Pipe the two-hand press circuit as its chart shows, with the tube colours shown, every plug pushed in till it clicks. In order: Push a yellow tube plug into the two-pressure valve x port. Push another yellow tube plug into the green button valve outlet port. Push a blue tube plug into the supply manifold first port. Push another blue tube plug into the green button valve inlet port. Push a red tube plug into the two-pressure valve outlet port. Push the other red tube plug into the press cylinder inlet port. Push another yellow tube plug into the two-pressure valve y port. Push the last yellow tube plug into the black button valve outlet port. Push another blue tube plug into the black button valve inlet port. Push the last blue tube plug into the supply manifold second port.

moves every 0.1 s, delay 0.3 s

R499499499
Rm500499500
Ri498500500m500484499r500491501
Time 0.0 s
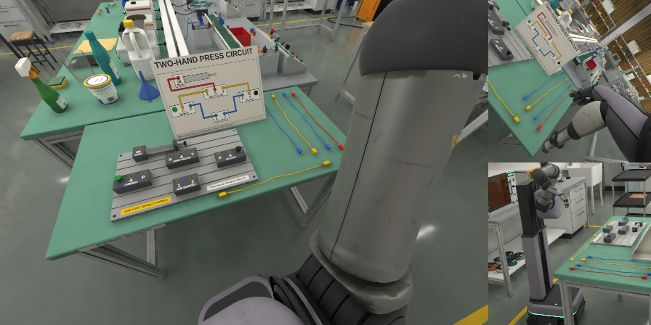C552 R583555347500600500457500590081t513490603i518589604m503590605r489590602e533518289

Ri496500500m500463488r500464495
Ri496500500m501453468r502446473
Ri497500500m502464463r502457456
Rm501484473r502480460
Rm501496488
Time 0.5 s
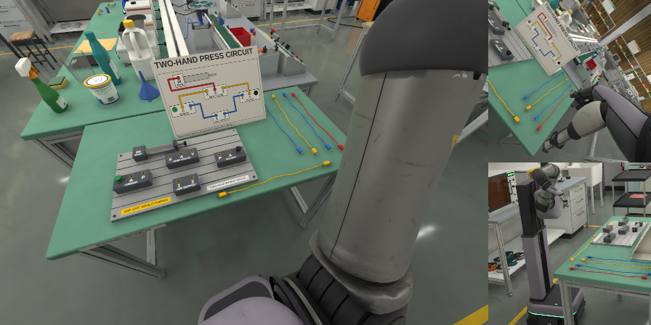C552 R583555347500600500457500590069t513490603i514589604m504553593r489553596e533518288

Rm500499494
Rm500500496r500500498
R499497500m500500497
R499492500r500500499e501492500
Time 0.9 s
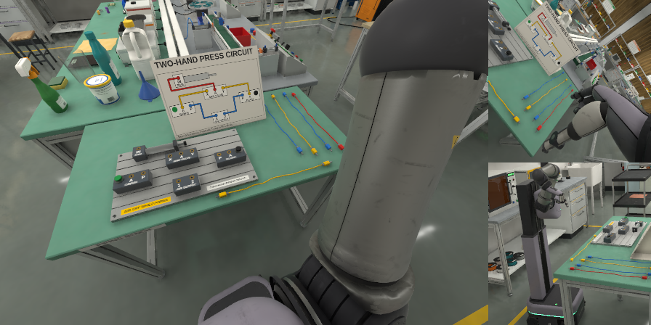C552 R583555347500600500457500590061t513489603i513589604m505537565r491534557e533518288

R499483499e500484500
R499475499e501477500
R499468499e502474499
R499469499e502474500
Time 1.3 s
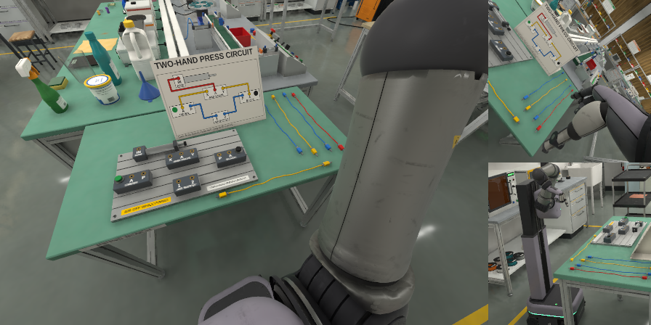C552 R583555347500600500456500590061t513489603i513589604m505537562r491534556e533518288

R499470499e501474500
R499473499e500474500
R499473500e501474500
R499474499e501474500
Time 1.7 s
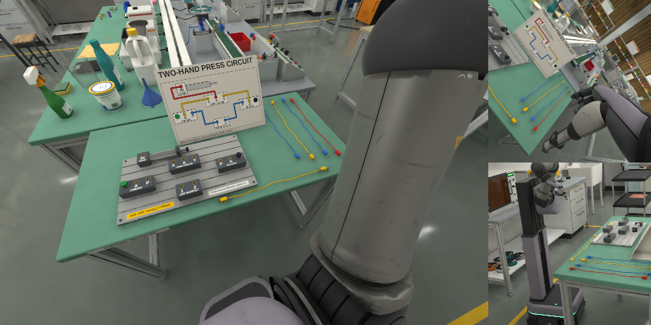C552 R583554347500600500456500590061t513489603i513589604m505537562r491534555e533518288

R499474499e501475500
R499475499e500475501
R499477500e499475501
R499484500e499478502
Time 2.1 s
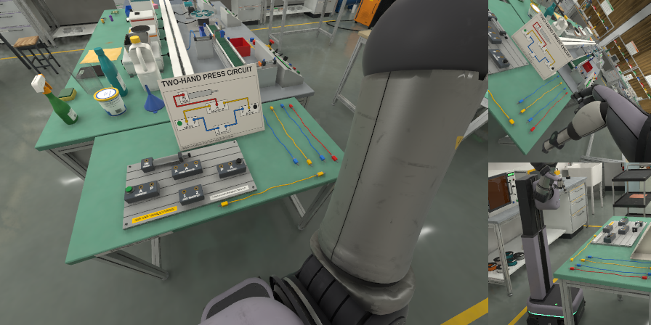C552 R583554347500600500457500590061t513489603i513589604m505537562r491534555e533517288

hold
hold
R499498499
hold
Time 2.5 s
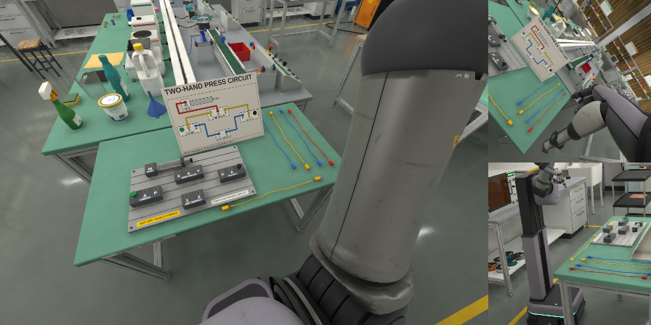C552 R583556347500600500457500590061t513489603i513589604m505537562r491534555e533518289

hold
hold
hold
B503495506
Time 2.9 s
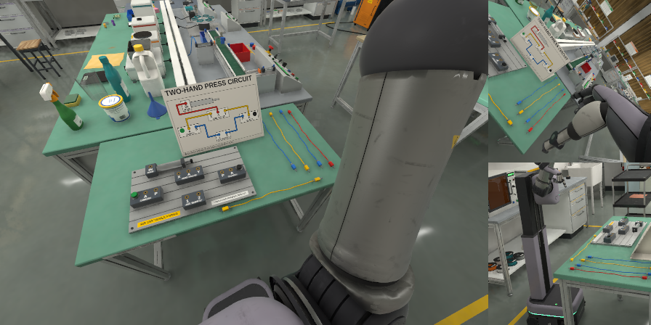C552 R583555347500600500456500590061t513489603i513589604m505537562r491534555e533518289

B508485519
B515473533
B522462546
B528454556
B531450563
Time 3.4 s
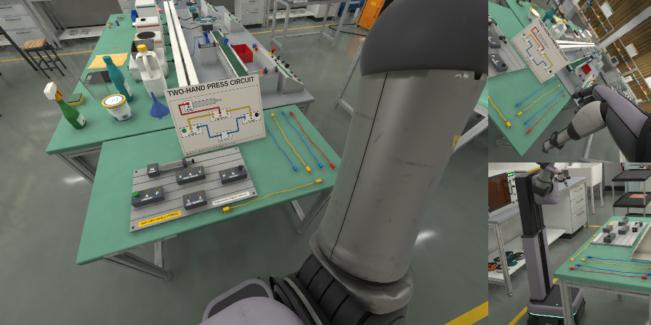C552 R583555347500600501457500590061t513489603i513589604m505537562r491534555e534518293

B531449565
B530451562
B527455556
B522463547
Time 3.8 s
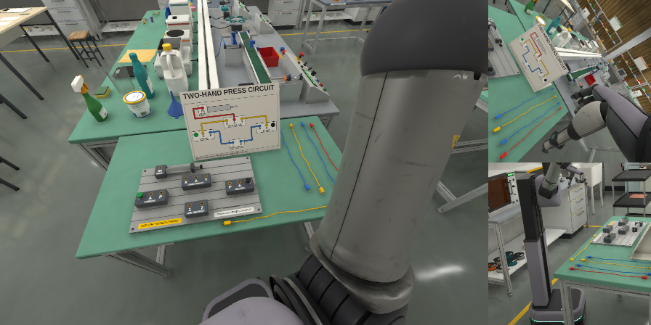C552 R583556347500600500456500590061t513489603i513589604m505537562r491534555e533518292

B516473535
B509485519
hold
R498497494
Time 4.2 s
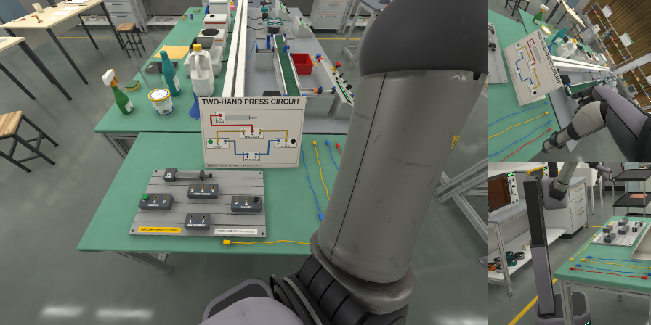C552 R582556347500600499456500590061t513489603i513589604m505537562r491534555e532517288

hold
hold
hold
hold
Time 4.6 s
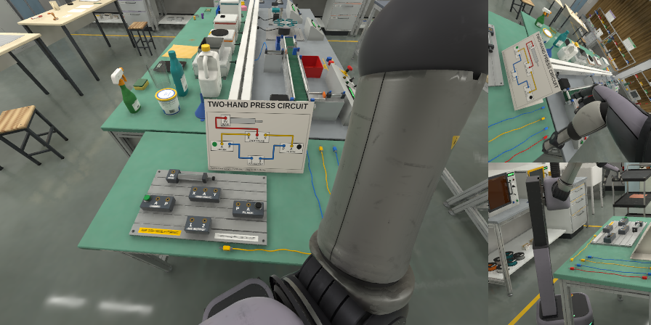C552 R582555347500600500456500590061t513489603i513589604m505537562r491534555e533518289

hold
hold
R499506495499498501500t500507501i500493501
R500515492498495503500t500512501i500489501
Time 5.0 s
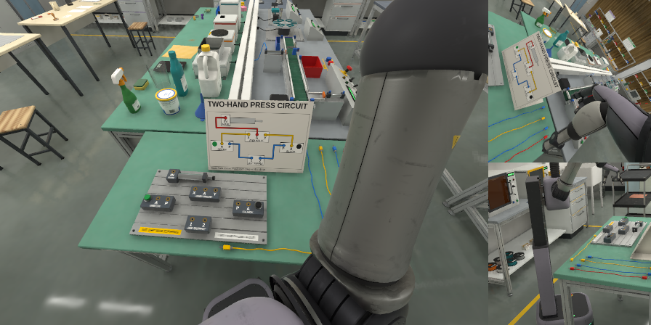C552 R583556347500600500456500590061t513489603i513589604m505537562r491534555e533518288

R500526488497492506500t500513501i500486501
R499534485496489508500t500512500i500487500
R499544482494486509500t500509500i500494500e520508507
R499551479493484510500t500511500i500489500m500500499r500500499e523512511
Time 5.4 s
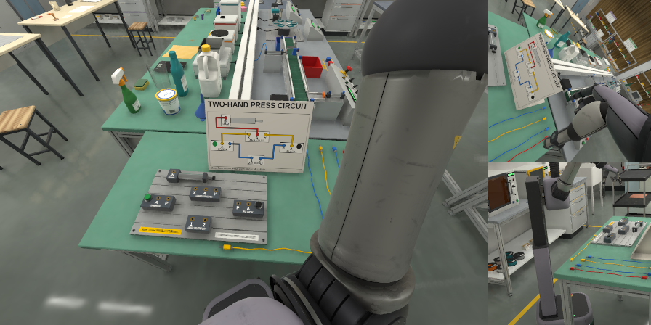C552 R583559345498600498453500588048t513498605i513580605m505537562r491534555e535518288

R499557478492483511500t500503500i500497500m501500500r500501500e526515514
R499560477491482511500t500508499i500491499m500500499e527518516
R499560477490482510500t501522496i502479496m500500498r500500498e528522517
R499561476490482509500t500499500i500502500m500500501r500499500e527526518
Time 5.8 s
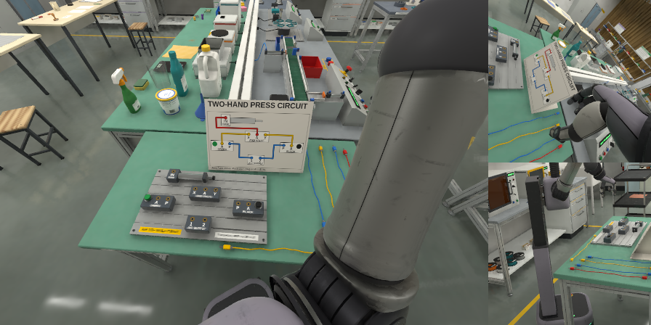C552 R582574339488599490439500580029t513510605i513567605m505537562r491534555e542521291

R498561477489482509500t500494501i499508501m500500501e526530519
R498562477489482508500r500500501e525534520
R498562477489482508500e524537520
R498562477488482507500e522540519
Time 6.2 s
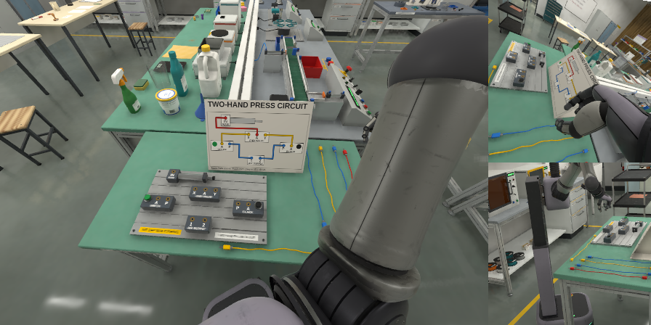C552 R582596331479595475424500565015t513520604i514559605m505537562r491534554e551529297

R498561477488482506500e520543518
R497562477488482505500e518546517
R497562476488482505500e515548515
R497562477487483504500
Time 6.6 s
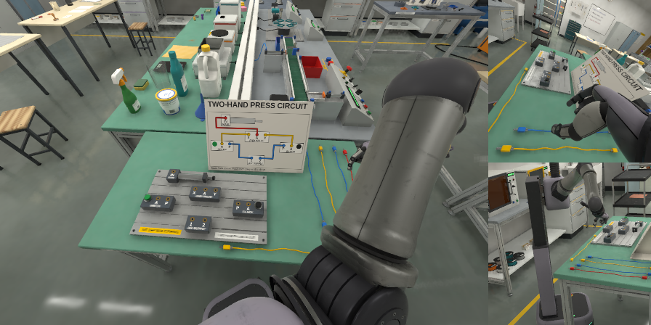C552 R581617322478588458411500546027t513512605i512567605m505537562r491534555e559543304

R497558478488484503500
R497554480489485502500
R497546482491487501500
R498539484492489501500
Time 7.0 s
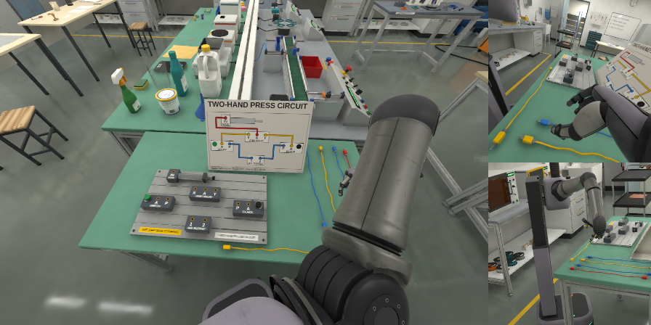C552 R581639314484579440404500526027t513512605i512567605m505537562r491534555e564560309

R498530488495492500500e499532504
R499522491497495500500
R499513495
R499505497
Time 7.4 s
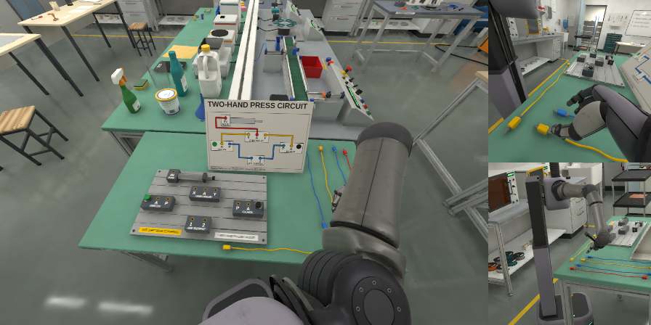C552 R580655307492571430401500511027t513512605i512567605m505537562r491534555e565574310

hold
hold
hold
hold
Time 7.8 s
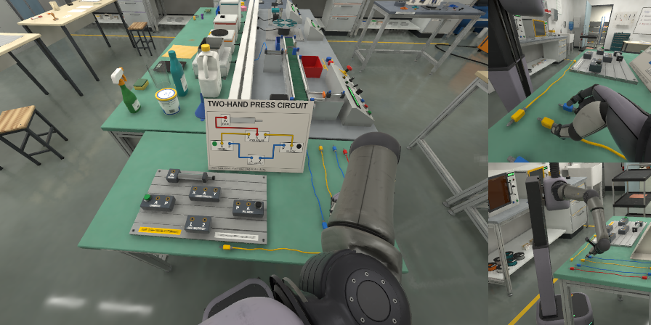C552 R580659306494569428400500508027t513512605i512567605m505537562r491534555e565576310

R499499499
R498498499
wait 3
R502508491t500506500i500496500
R504517484499501500500t500507500i500495500
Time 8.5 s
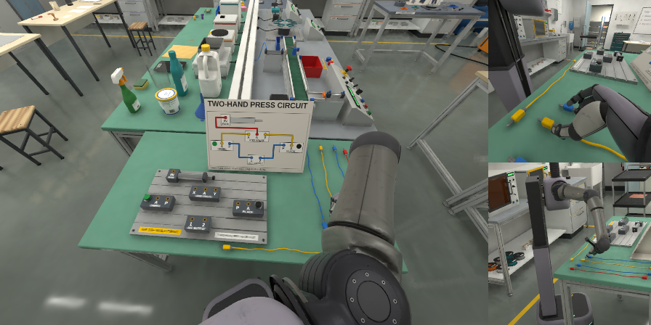C552 R580659306494570428400500508027t513512605i512567605m505537562r491534555e565576311

R505521480i500495500
R503519483t500505500i500495500
R501514488t500505500i500495500
R499508493i500495500
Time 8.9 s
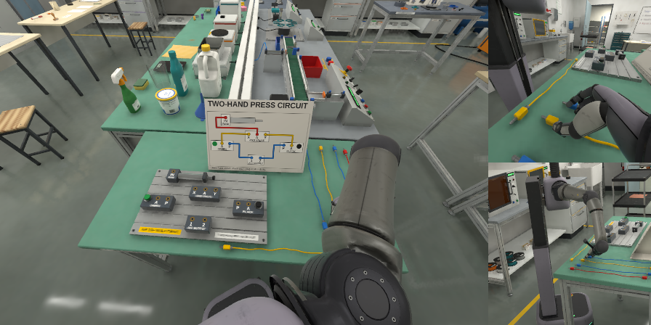C552 R581663302494569428400500509019t513518605i513563605m505537562r491534555e566579310

Rt500505500i500495500
Rt500505500i500495500
R499500499t499505500i500495500
Rt499505500i500494500
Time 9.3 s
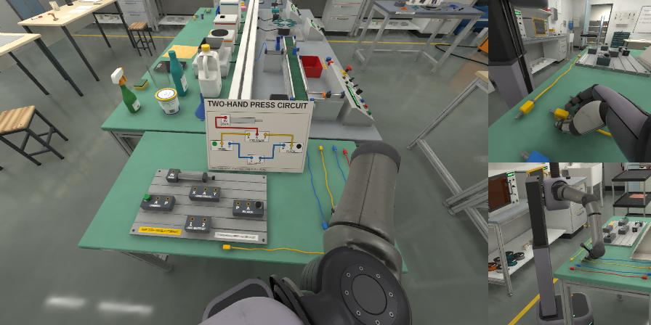C552 R582667299494569428400500509012t513523605i513557605m505537562r491534555e567582309

Rt500505500i501494500
Rt500506500i501494500
Rt500505498i501495498
Rt500511496i501489496m500500498r500500498
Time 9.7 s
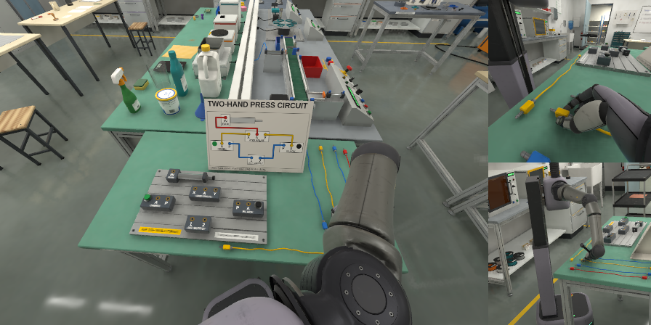C552 R582667299494569428400500509004t513527605i513552606m505537562r491534555e567582309

Rt500516494i502485494m500500497
Rt500511496i502491497r500500497
Rt500508497i501493497m500500497
Rr500500498
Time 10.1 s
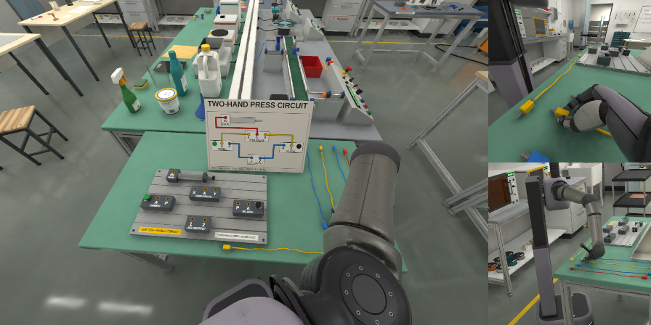C552 R582667299494569428400500509002t513529605i513550605m505537561r491534554e567582309

R497496500t500509497i501491497m500500497r500500498
R492491499t500510497r500500498
R482486498501500499500m500500497r500500498
R471484497i502490497r500501498e481471510
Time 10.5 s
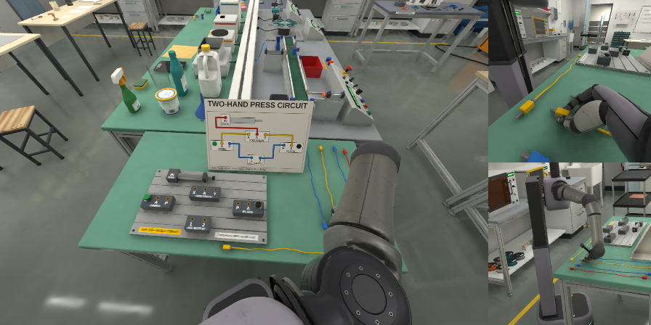C552 R581667299493569428400500509003t513529604i513551605m505537558r491534551e567582309

R460484496502499498500t501510497i502489497m500500498r500501498
R450484496502499498500t501513496i502487495m500500498
R442484495503499497500t502515495i502485494m500501498r500501499
R438485494506499497500t501510497i501490497r500501499e466459506
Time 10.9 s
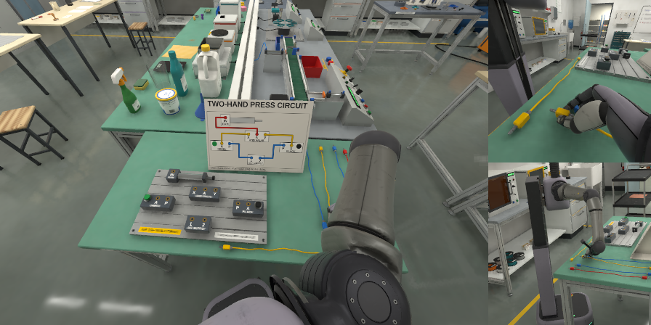C552 R573663298495570429400501509002t513529604i513551605m505537555r491535549e562573312

R436485494509499497500t502512496i502489496e466458502
R434486494511498497500t502514495i502487495r500501499e467458498
R434486494512498496500t502516494i503484494e470458493
R434486494513498496500t502518493i503483493e472460490
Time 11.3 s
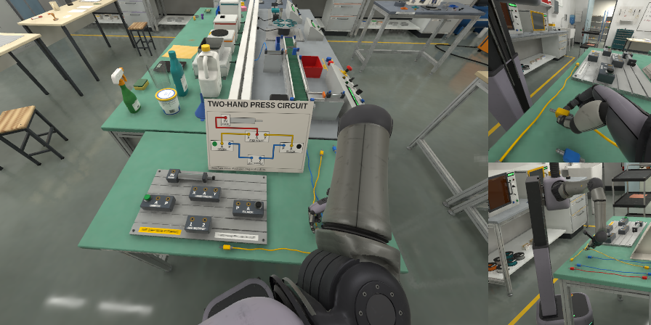C552 R553658297498575434400504507003t513529604i513550605m506538553r491536547e550559314

R434486494514498496500t502520492i503481492e475462487
R434487495515498496500t502521492i503480491e478465485
R434487496516497496500e482469484
R434487497516497496500t506519492i495480490e485473484
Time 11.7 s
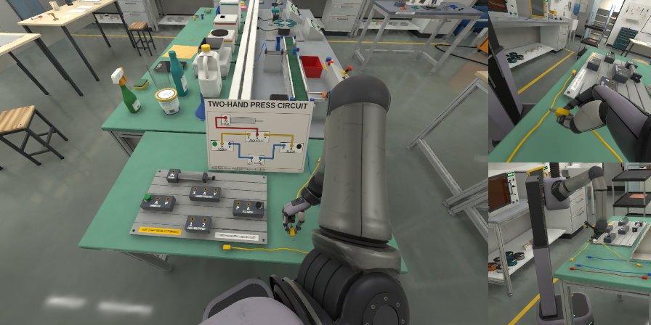C552 R530654296504584446400508506002t513529604i516550605m506538553r491536547e540545312

R434487498516496497500t510518493e489478486
R434487499517496497500e493484489
R434487501518496497500t511520492i501481491e500492494
R434488502518496497500
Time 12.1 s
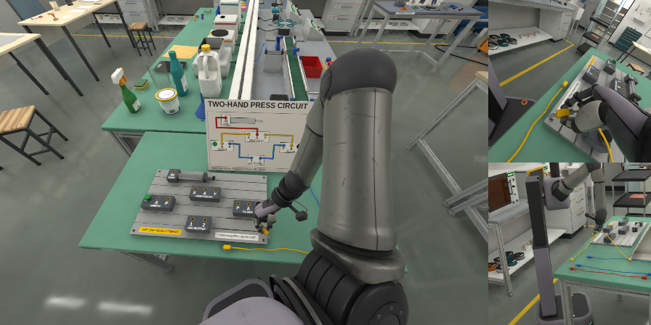C552 R507650295510592463401512504001t508530604i516549605m506538553r491536547e534535306

R436488505519495498500e520519512
R437487510520494499500e517529518
R440487516522495501500t501522491e507530519
R445487520522495503500e493525515
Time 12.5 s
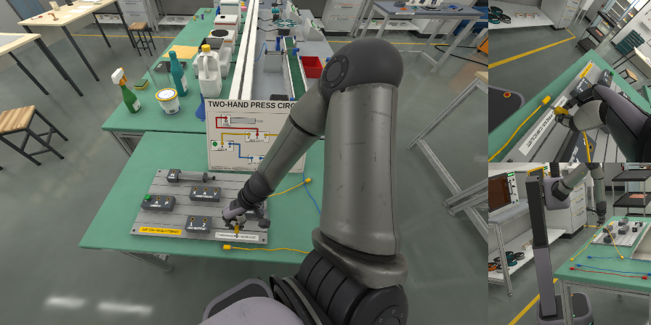C552 R485647297516597484401516501003t517529605i517549605m506538553r491536547e535535307

R451490522522495505500e488521513
R458492524522495506500e488520511
R465494525522495506500e489520510
R471496527522496506500
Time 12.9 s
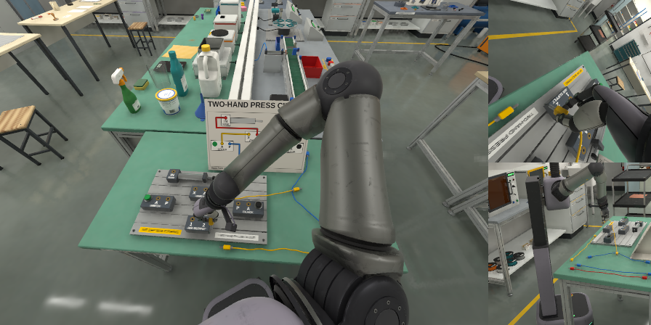C552 R466643304515598510401515498002t517529605i517549605m506538553r491536547e534543312

R476498528522496506500
R480500530522497506500
R484502531522497506500
R487504532522497506500t501520492i500482492
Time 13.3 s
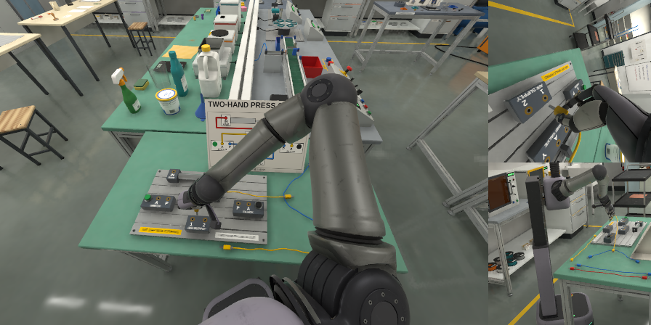C552 R455642314507593536401509496002t517529605i517549605m506538553r491536547e530550315

R490506532522498506500t500518493i499484493e501527508
R493507532521499506500t500516495i500487495e501529507
R495509528518499505500t500518493i503486494e501526506
R497510522512499503500t499515494i502488495e500521504
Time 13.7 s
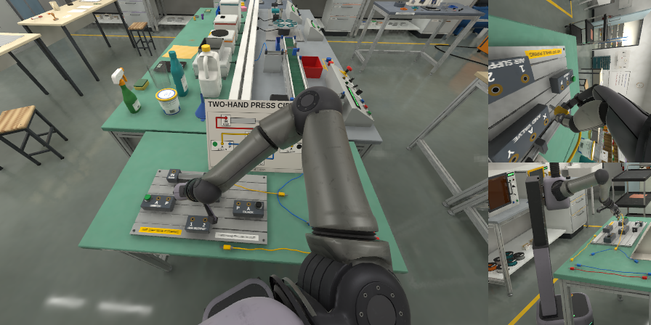C552 R450643326500581559400504494002t517529605i513549605m506538553r491536547e529557317

R498509513507500502500t499510497i501492498
R499505507t498509497i501491497
hold
Rt498508497
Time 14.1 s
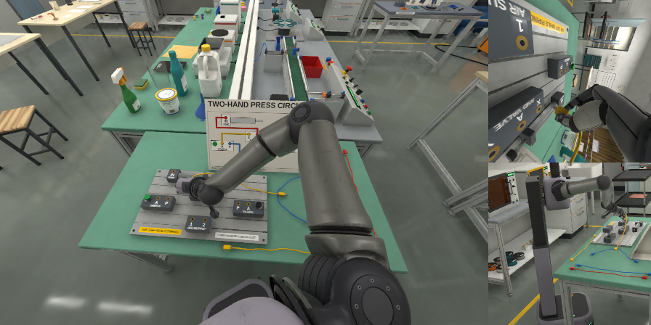C552 R449645335496570571400500494002t517530604i513551605m506538553r491536547e529565319

hold
hold
hold
hold
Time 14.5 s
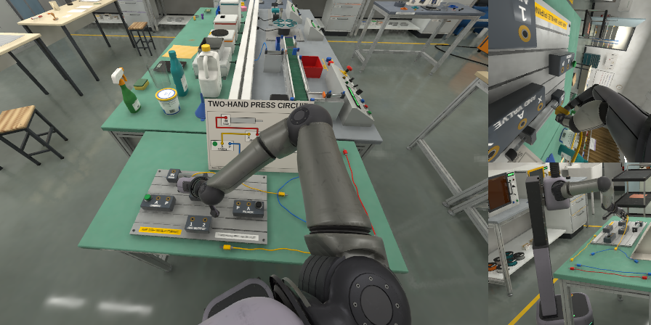C552 R449646336496569572400499494003t516529604i513551605m506538553r491536547e529565319

hold
R499500498
hold
Rt498509497
hold
R500499499
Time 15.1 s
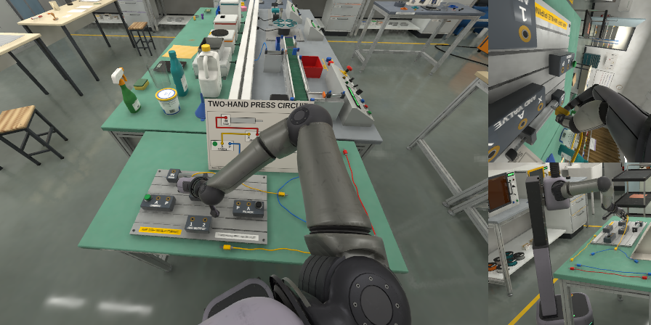C552 R449646336496569572400499494003t516529604i513550605m506538553r491536547e529566319

hold
hold
hold
hold
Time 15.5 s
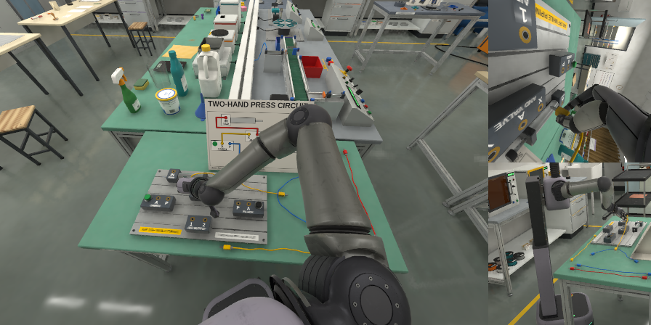C552 R449646336496569572400499494003t515529604i513550605m506538553r491536547e529566319

hold
hold
hold
hold
hold
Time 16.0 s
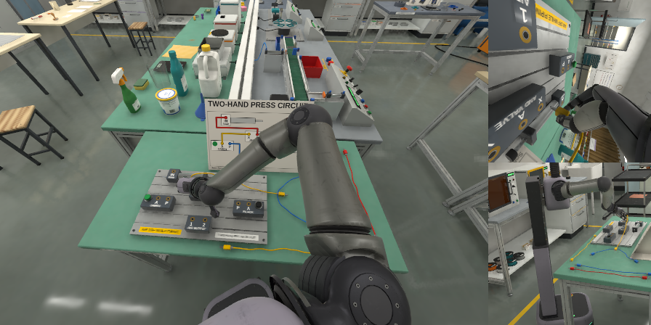C552 R449646336496569572400499494003t514529604i513550605m506538553r491536547e529565319

hold
hold
hold
hold
Rt498509498
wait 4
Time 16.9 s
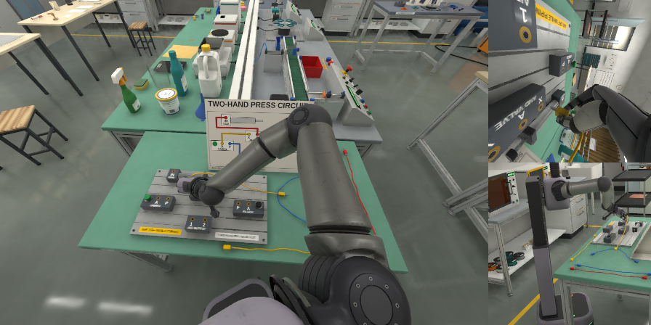C552 R449646336496569572400499494003t514528605i513550605m506538553r491536547e529565319

hold
Rt501510497i502490497
hold
hold
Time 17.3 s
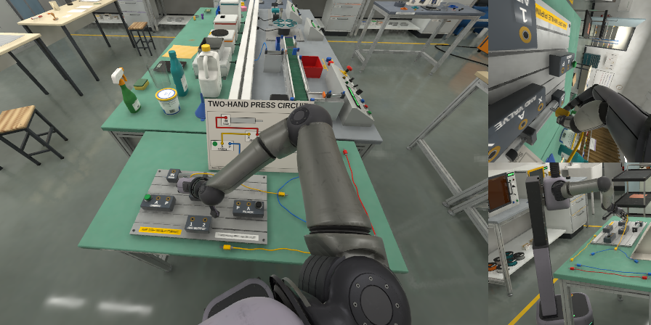C552 R449646336496569572400499494003t513528605i513550605m506538553r491536547e529565319

hold
hold
hold
hold
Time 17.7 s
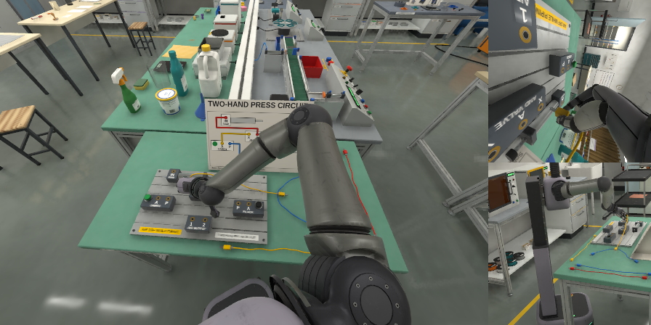C552 R449646336496569572400499494003t513528605i514550605m506538553r491536547e529565319

hold
hold
hold
hold
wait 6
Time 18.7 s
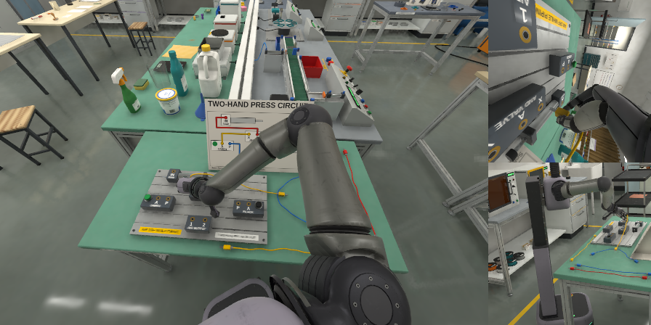C552 R449646336496569572400499494003t513528605i514550605m506538553r491536547e529565319

Rt502510497i501491497
hold
R500502499502500498500
R501506498505500497500
R501510498507500496500
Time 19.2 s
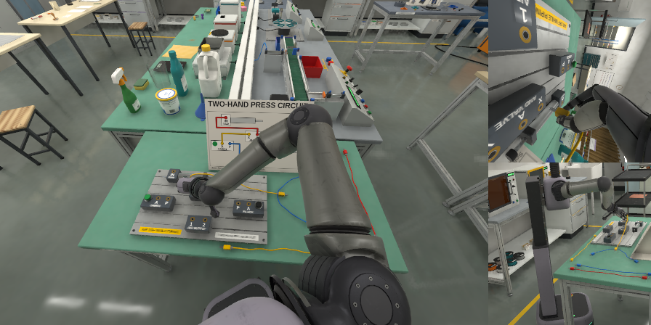C552 R449646336496569572400499494003t514528605i514550605m506538553r491536547e529565319

R501511498508500496500
R501509499507500496500
R501507499
R500506499
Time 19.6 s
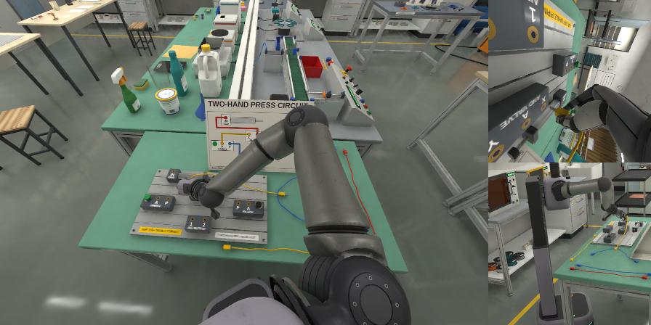C552 R449648336498565576400503494003t514528605i514550605m506538553r491536547e526567319

R500506499
R500505499
hold
hold
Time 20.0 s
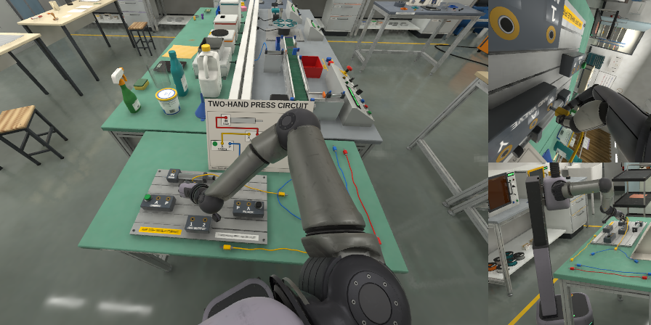C552 R450651336500562579400506495003t514528605i514550605m506538553r491536547e524569319

Rt501513496i502488496
Rt501515495i502486495
Rt501517494i502484494
R500502499t502523490i504478490
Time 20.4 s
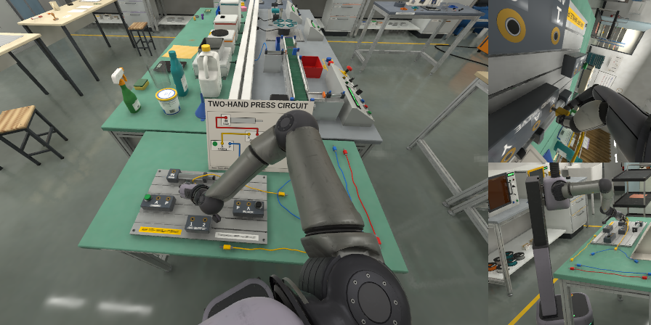C552 R450652336500562579400506495003t514528605i513550605m506538553r491536547e524569320

R500504500t503529485i506472485
R500507500
R501510500i506471484
R501511500t504528486
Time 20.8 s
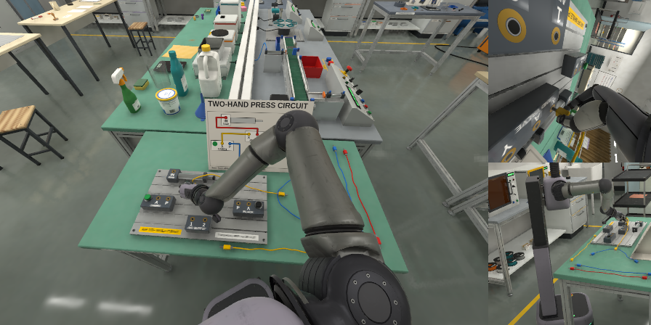C552 R450652336499562579400506495002t514530604i513550605m506538553r491536547e524569320

R502511500
R503511500
R504511500
R504510501
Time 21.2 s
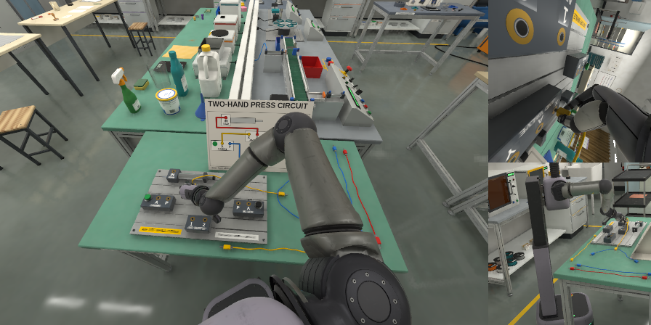C552 R449654336499561579400506495001t512530604i513550605m506538553r491536547e523571320

R505510501t509528486
Re505506501
hold
Rt506528486
